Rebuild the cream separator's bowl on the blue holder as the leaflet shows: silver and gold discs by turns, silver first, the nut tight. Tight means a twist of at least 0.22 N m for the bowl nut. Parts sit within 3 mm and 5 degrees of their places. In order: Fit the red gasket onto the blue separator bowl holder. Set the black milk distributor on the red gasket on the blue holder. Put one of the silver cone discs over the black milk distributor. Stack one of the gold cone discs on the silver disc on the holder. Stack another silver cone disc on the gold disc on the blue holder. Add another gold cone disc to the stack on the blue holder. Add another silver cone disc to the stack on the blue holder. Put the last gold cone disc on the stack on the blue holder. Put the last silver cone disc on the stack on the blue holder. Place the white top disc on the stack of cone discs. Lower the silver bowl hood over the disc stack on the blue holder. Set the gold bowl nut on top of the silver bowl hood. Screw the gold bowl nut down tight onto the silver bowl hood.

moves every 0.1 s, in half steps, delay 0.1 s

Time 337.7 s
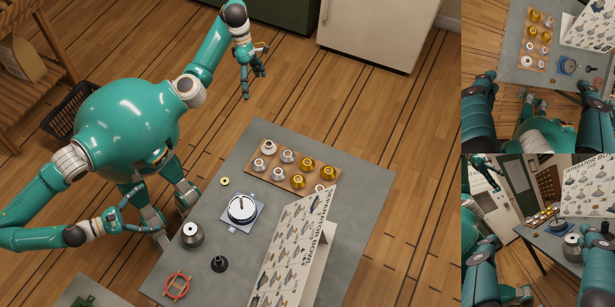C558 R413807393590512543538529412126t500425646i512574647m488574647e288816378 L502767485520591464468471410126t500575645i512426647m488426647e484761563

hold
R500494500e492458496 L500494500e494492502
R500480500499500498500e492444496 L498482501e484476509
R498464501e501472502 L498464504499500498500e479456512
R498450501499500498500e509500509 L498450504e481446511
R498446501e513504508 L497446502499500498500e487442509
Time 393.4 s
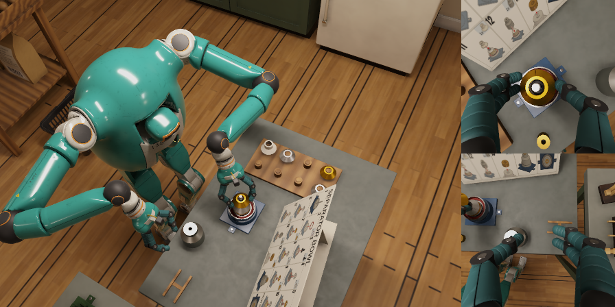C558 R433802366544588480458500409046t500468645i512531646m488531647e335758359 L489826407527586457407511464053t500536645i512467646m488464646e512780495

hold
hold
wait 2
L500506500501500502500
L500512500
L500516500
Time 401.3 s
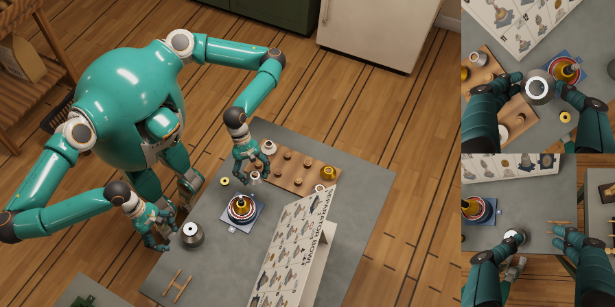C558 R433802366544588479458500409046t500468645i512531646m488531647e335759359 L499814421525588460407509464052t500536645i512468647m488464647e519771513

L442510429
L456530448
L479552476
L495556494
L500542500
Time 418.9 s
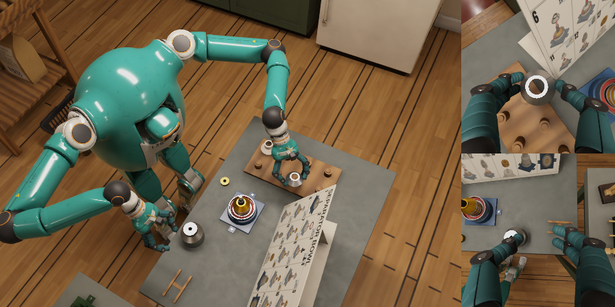C558 R433803366544588480458500409046t500468645i512531646m488531647e335758359 L532819423530582452408512462052t500536645i512470646m488464646e520773525

L403482467
L405480465
L405484465501502502500
L404488464
L408500465
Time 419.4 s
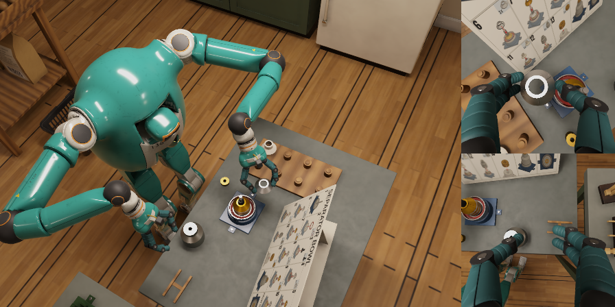C558 R433802366544588480458500409046t500468645i512531646m488531647e335758359 L505814414530583452408511463052t500536645i512470646m488464646e518773509

L417516471
L448542482
L479558491
L496552498498500501500
L500534500
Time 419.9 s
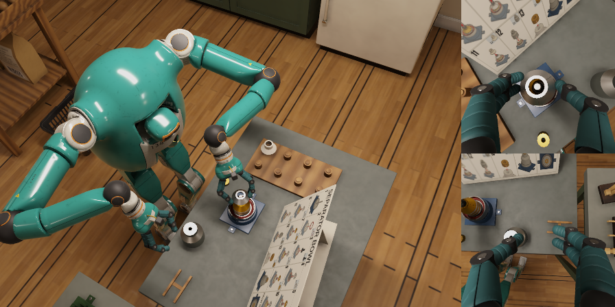C558 R433803366544588480458500409046t500468645i512531646m488531647e335759359 L488821407529583452408511463052t500536645i512470646m488464646e513778496

L500518500
L500512500
hold
hold
hold
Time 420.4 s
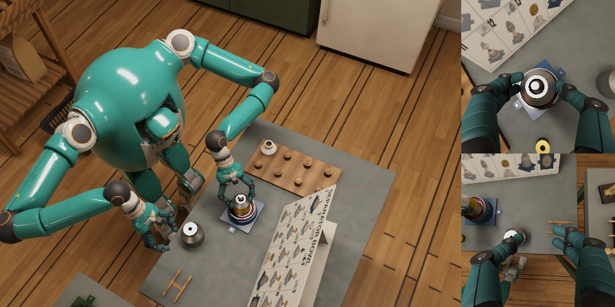C558 R433802366544588480458500409046t500468645i512531646m488531647e335758359 L489826407529583452408511463052t500536645i512470646m488464646e513781497

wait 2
L500506500502500499500
L500512500
L500516500500500497500
L500516500
L500516500
L500516500
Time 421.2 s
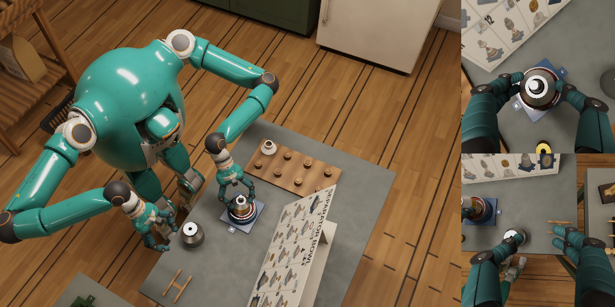C558 R433802366544588480458500409046t500468645i512531646m488531647e335758359 L489829407530582452408512463052t500536645i512470646m488464646e512783497

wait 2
L500500500
hold
Lt500498500m500503500
Lt500499500m500501500
L500498500t500501500i500499500m500499500
L500496500t500502500i500497500m500498500
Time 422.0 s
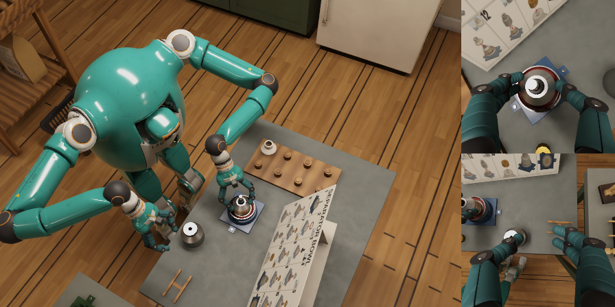C558 R433802366544588480458500409046t500468645i512531646m488531647e335758359 L488832407530582452408512463052t500536645i512470646m488463647e512784497

L501492502t500504500i500496500m500497500
L501474502t500505500i500495500m500496500
L501454502t500503500i500493500m500497500
L504432515i500494500m500499500
L514422535501500502500
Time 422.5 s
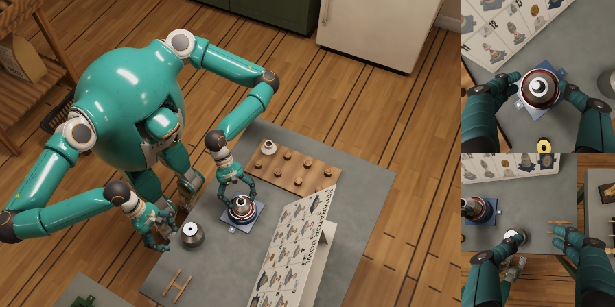C558 R433802366544588480458500409046t500468645i512531646m488531647e335758359 L489824408530582452408512463062t500541645i512464646m488460646e513781497

L527448563504502502500
L537480584507504502500
L540504597507504502500
L542510598507502502500
L540514597507502502500
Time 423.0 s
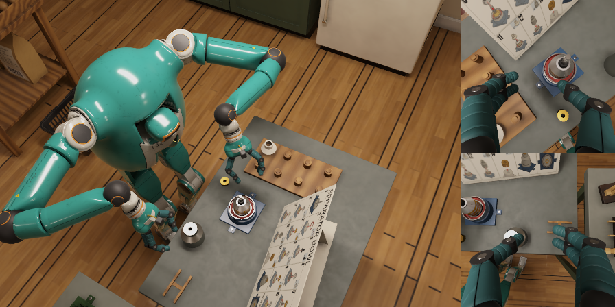C558 R433803366544588480458500409046t500468645i512531646m488531647e335758359 L497816428528585455407512465063t500541645i512461646m488460646e519773515

L542512596507504502500
L542512596508504501500
L542512598508504501500
L540518597507502502500
L541522594507502502500
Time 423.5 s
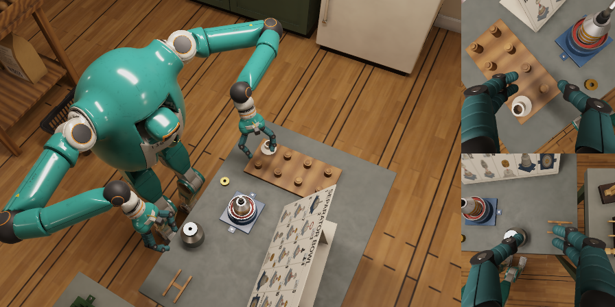C558 R433802366544588480458500409046t500468645i512531646m488531647e335758359 L507819452526588459406513469063t500541645i512461646m488460646e518766545

L535536581507504502500
L526546562507504502500
L517544535
L507532515503500500500
L503520503
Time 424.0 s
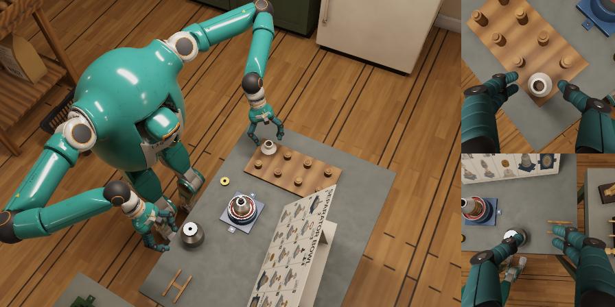C558 R433802366544588480458500409046t500468645i512531646m488531647e335758359 L515829472523590464405513472063t500541645i512461646m488460646e511760565

L500512500
hold
hold
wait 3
L502514499t500495500i500505500m500505500
L502528499e503510495
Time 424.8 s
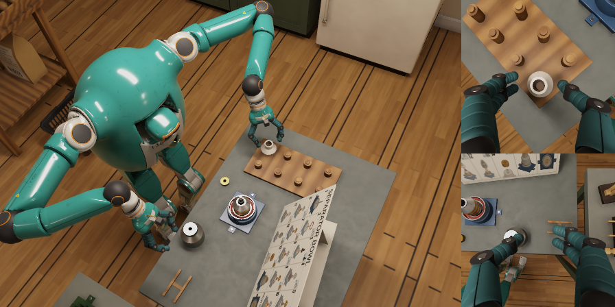C558 R433802366544588480458500409046t500468645i512531646m488531647e335758359 L515831472523590464405513472063t500541645i512461646m488460646e511761564

L500532500501500502500t500495500m500505500
L500524500t500495500i500505500m500505500
L498514501t500496500m500505500
L500504500t500498500i500502500m500502500
Lt500497500i500503500m500503500
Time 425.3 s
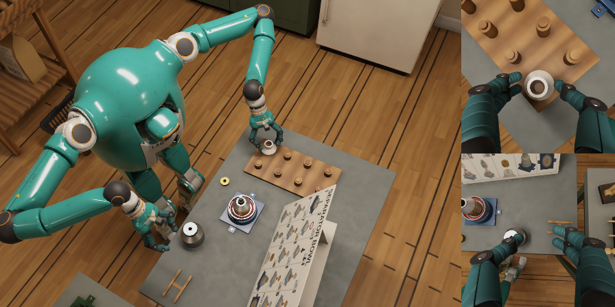C558 R433802366544588480458500409046t500468645i512531646m488531647e335758359 L515838472523591465405513472050t500534645i512467646m488466647e512764563

Lt500498500i500501500m500501500
Lt500497500i500503500m500503500
Lt500490500i500510500m500511500
Lt500489500i500512500m500512500
Lt500498500i500501500m500501500
Lt500495499i500504499m500504499
Lt500494498i500504499m500505499
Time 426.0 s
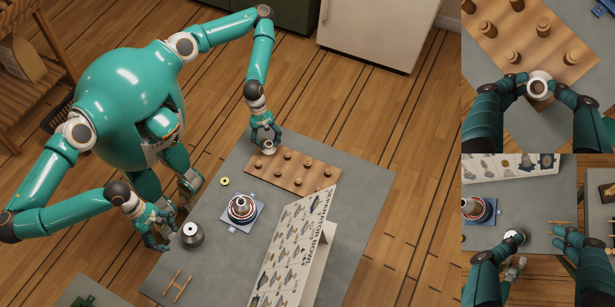C558 R433802366544588480458500409046t500468645i512531646m488531647e335758359 L515838472523591464405513472029t500523646i512478646m488477647e512764563

Lt500492498i500506499m500507499
hold
L500498500
L500486500i500502500m500507498
L500470500
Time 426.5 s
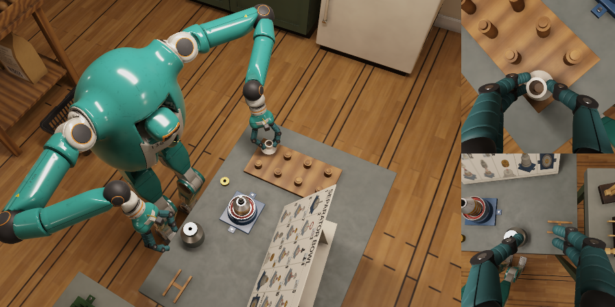C558 R433802366544588480458500409046t500468645i512531646m488531647e335758359 L515837472523591465405513472025t500521645i512481646m488477647e512764563

L500448500t500495499
L497432497
L492422478
L482426457
L473446434
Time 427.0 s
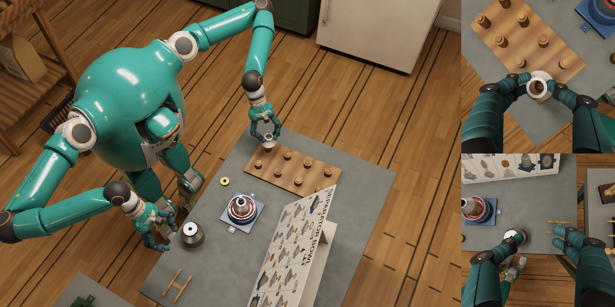C558 R433802366544588479458500409046t500468645i512531646m488531647e335758359 L514823470523590464405513472025t500521645i512481646m488477647e511757563

L466464416
L462476409e533526388
L461480407
L462482406
L461484407
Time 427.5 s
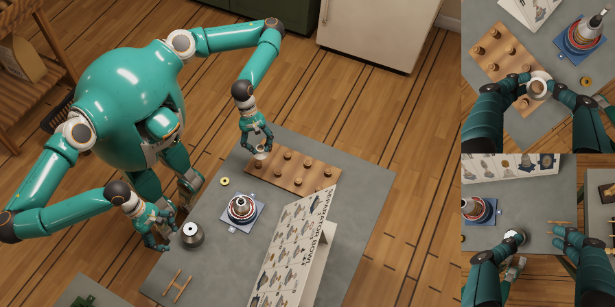C558 R433802366544588479458500409046t500468645i512531646m488531647e335758359 L505812448523591464405513472025t500521645i512481646m488477647e520763538

L461482407
L461482407
L459484406
L461490407
L464504415498502501500
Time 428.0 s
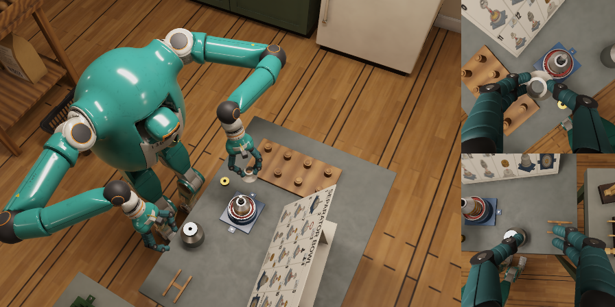C558 R433802366544588479458500409046t500468645i512531646m488531647e336758359 L495808423523591465405513472025t500521645i512481646m488477647e518765507

L468520425
L481542453
L493556482
L499550498
L501532502
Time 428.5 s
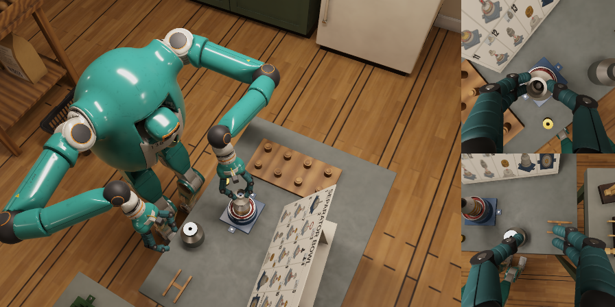C558 R433803365544588480458500409046t500468645i512531646m488531647e335758359 L489816407522591464405513473025t500521645i512481646m488477647e513770492

L500518500
L500510500
hold
hold
hold
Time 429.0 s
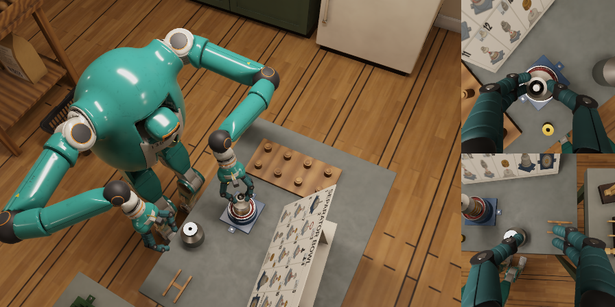C558 R433802366544588480458500409046t500468645i512531646m488531647e335758359 L489821407522590464405513473025t500521645i512481646m488477647e512772492

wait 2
L500504500502500496500
L500506500
L499510498502500496500
L500512500
L500514500
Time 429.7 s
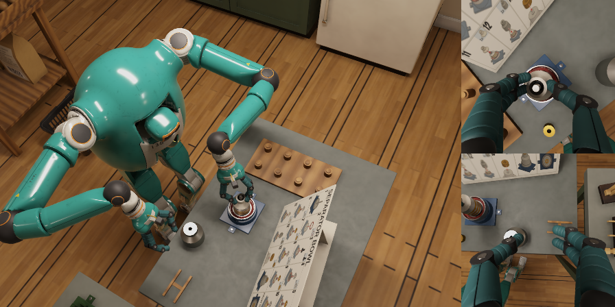C558 R433802366544588480458500409046t500468645i512531646m488531647e335758359 L489822407525590465405516473025t500521645i512481646m488477647e512773491

L500512500
hold
L500502500
hold
hold
R507510515t500496500i500504500m500505500 Lt500496499m500505499
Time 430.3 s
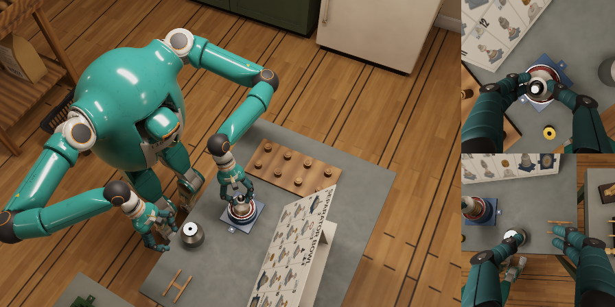C558 R433802366544588480458500409046t500468645i512531646m488531647e335758359 L489824407525590465405516473025t500521645i512481646m488477647e512774491

R515524530501498502500t500487500i500513500m500513500 L500498500t500499500i500501500m500502500
R525538547501496504500t500479500i500521500m500521500 L500498500t500501500i500499500m500499500
R531550558502496506500t500480500i500521500m500520500 L500492500t500502500i500498500m500498500
R533560564502496506500i500514500 L500474500t500503500i500496500m500496500
R531566558502496506500 L502454506t500504500i500495500m500496500
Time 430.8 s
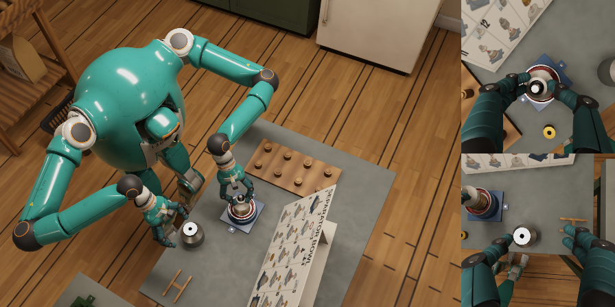C558 R439812377541589482460500408086t500448646i512551647m488551647e345767356 L489823407525590465405516473028t500523646i512480646m488475647e512773491

R522562544 L516444531498496501500t500510500i500489501m500491500
R515558530 L532446559497490503500t500509500i500490501m500493500
R506544516 L543460582494488505500t500507500
R502528506 L548476593494486505500i500496500
R501516502 L549484595494486505500
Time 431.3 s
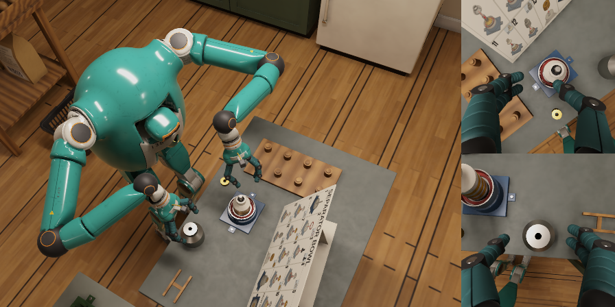C558 R443826386540590483462500408093t500444645i512555647m488554647e356781357 L496811421525590463407512466048t500533646i512469647m488467647e517767503

R500508500 L549486595494486505500
L549486595495486504500
R500500500 L551484594495486504500
L551484594494484505500
L548486593494486505500
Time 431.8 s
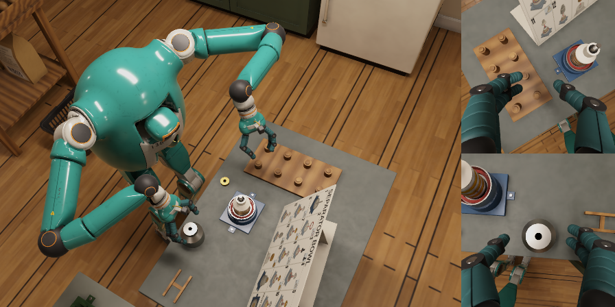C558 R443828386540590483462500408093t500444645i512555647m488554647e356782357 L509806447527588461412506453050t500534646i512468647m488467647e520763535

L545486587495486504500e465450614
L542486580495488504500
L532490559497492503500
L520494536498494501500
L511498519498496501500
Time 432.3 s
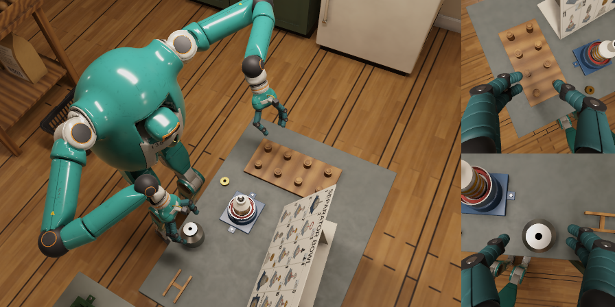C558 R443828386540590483462500408093t500444645i512555647m488554647e356782357 L519803467528587460417501444050t500534646i512467647m488467647e511751563

L506498510
hold
R500500500
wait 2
R500518500498500501500
R500534500
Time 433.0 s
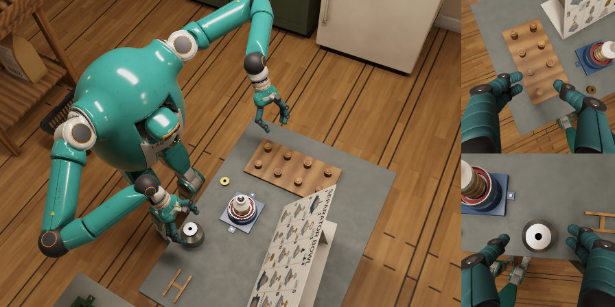C558 R443828386540590483462500408093t500444645i512555647m488554647e356782357 L520802469528587460418500443050t500534646i512467647m488467647e509749566

R500542500
R500542500
R500540500
R500538500
R500532500
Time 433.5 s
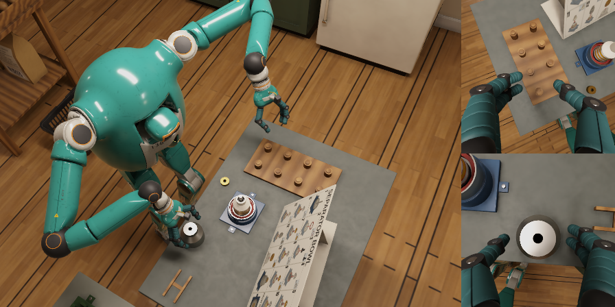C558 R443839386540590483462499408093t500444645i512555647m488554647e355788358 L520802469528587460418500443050t500534646i512467647m488467647e509749566

R497526500
hold
R500504500
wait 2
Rt500506500i500497500m500497500
Rt500514500i500489500m500489500
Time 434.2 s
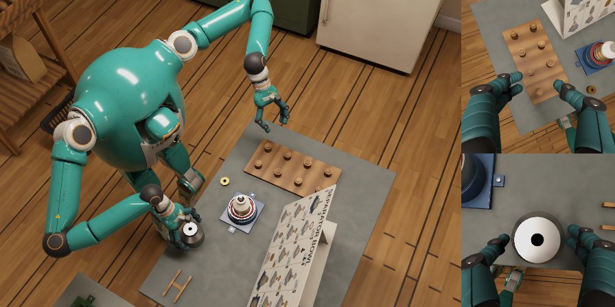C558 R443843386540590483462499408093t500444645i512555647m488554647e354791359 L520802469528587460418500443050t500534646i512467647m488467647e509749566

Rt500513500i500489500
Rt500508500i500489500m500489500
Rt500494500i500501500m500501500
Rt500498501i500498500m500498500
Rt500506500i500495500m500495500
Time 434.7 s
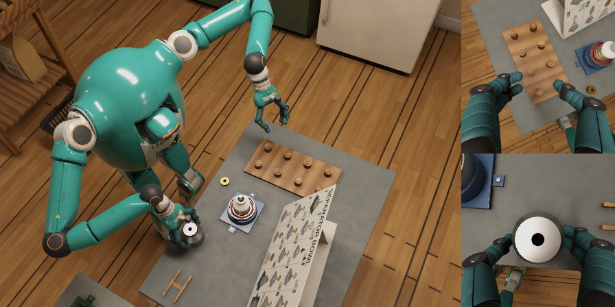C558 R443843386540590483462499408077t500452646i512546647m488546647e354791359 L520802469528587460418500443050t500534646i512467647m488467647e509749566

Rt500514499i500488499m500488499
Rt500514499i500488499m500488499
Rt500513499i500487499m500488499
Rt500514499m500488499
hold
R500498500
R500484500
R500466500
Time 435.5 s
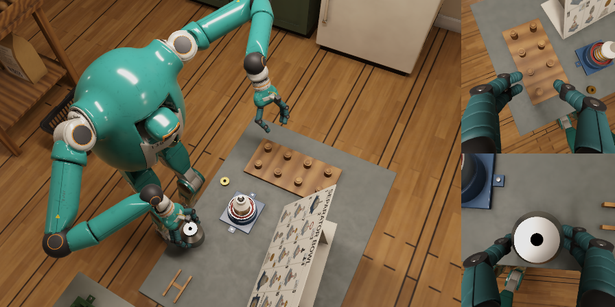C558 R443843386540590483462499408072t500454646i512543647m488543647e354791359 L520802469528587460418500443050t500534646i512467647m488467647e509749566

R500442500
R501422502
R510408505
R523406512
R548416525
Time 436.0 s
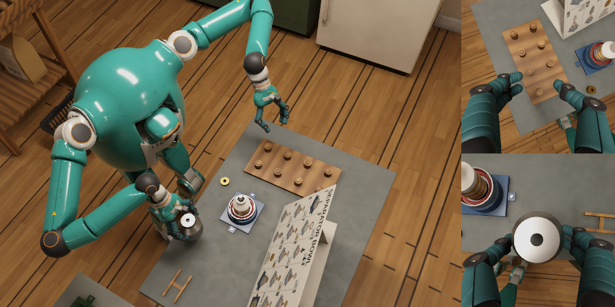C558 R444827386540590483462499408072t500454646i512543647m488543647e357782357 L520802469528587460418500443050t500534646i512467647m488467647e509749566

R569434535
R586454542
R591466546
R591472546
R593474547
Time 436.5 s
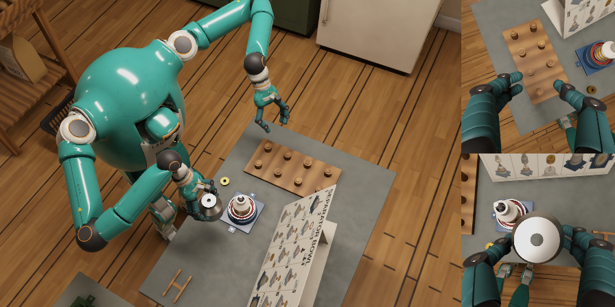C558 R465810397539590483462499408072t500454646i512543647m488543647e384778359 L520802469528587460418500443050t500534646i512467647m488467647e509749566

R593484547
R589498546
R563530531
R534558516
R511572504
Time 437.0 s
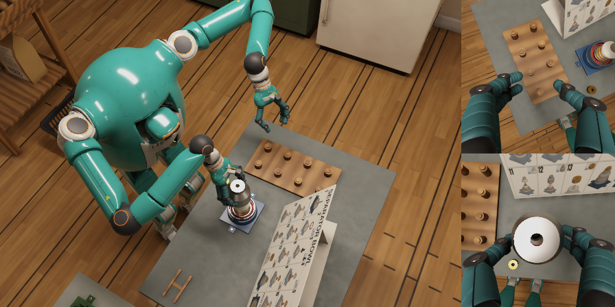C558 R486812407539590482461498408072t500454646i512543647m488543647e408777369 L520802469528587460418500443050t500534646i512467647m488467647e509749566

R500570500
R498556501 L500500500
R498538501
R500520500
R500510500
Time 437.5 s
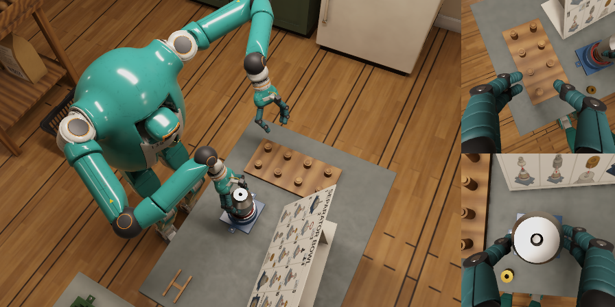C558 R486827407539590482462499408072t500454646i512543647m488543647e406785371 L520802469528587460418500443050t500534646i512467647m488467647e509749566

hold
hold
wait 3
R498506501
R498512501
R500516503
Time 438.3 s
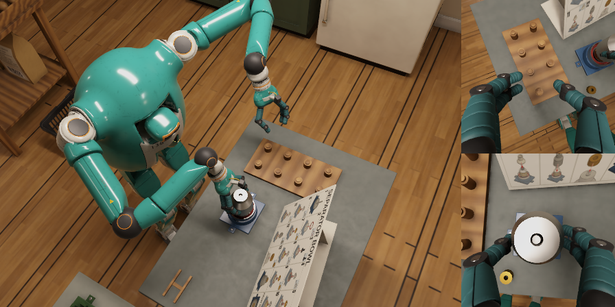C558 R486827407540590482462499408072t500454646i512543647m488543647e406786371 L520802469528587460418500443050t500534646i512467647m488467647e509749566

R501516502
R500520500
R499520498
hold
R500502500
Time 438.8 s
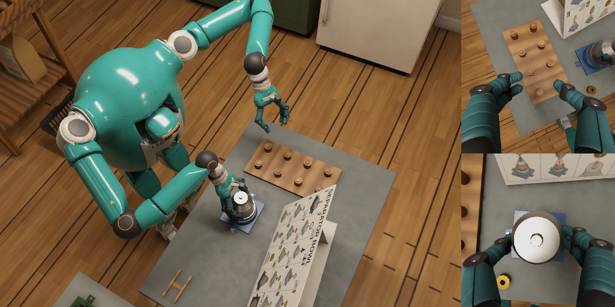C558 R486833408540590483462499408072t500454646i512543647m488543647e405789371 L520803469528587460418500443050t500534646i512467647m488467647e509749566

hold
hold
Rt500507500i500494500m500494500 L484508490502504499500t500497500i500502500m500502500
Rt500501500i500500501m500500501 L465516480503510497500t500494499i500505499m500505499
R500498500t500498500i500502500m500502500 L445524466504516499500t500498500i500502500m500502500
R500492500t500497500i500503500m500503500 L428530456506520498500t500501500
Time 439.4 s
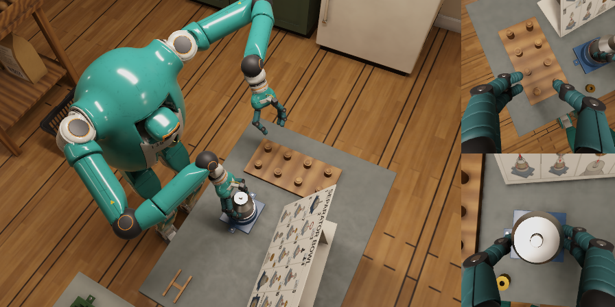C558 R486833408540590483462499408073t500454646i512544647m488544647e405789371 L516804467527588460416502446046t500531645i512469647m488468647e511751564

R500476500t500496500i500503500m500503500 L419536451506522495500i500499500
R499454498t500492500i500508500m500508500 L420536450506524495500i500499500
R496428498t500491500i500511500m500511500 L418536449506524495500
R490412495 L418536449506524495500
R468424475i500505499 L419536451506524495500e509542396
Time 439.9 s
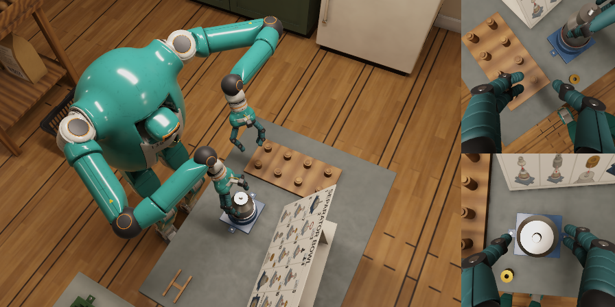C558 R486824408540590482462499408089t500446646i512552647m488552647e406784370 L496813454522589460407508465046t500532645i512469647m488469647e519765542

R441446453502500499500m500502499 L420540450507524496500e500540395
R424466441500502497500 L426552453506522498500e492548404
R421480438 L435564461505518496500e485554424
R420484437499502498500 L454572474
R420480437 L473570484
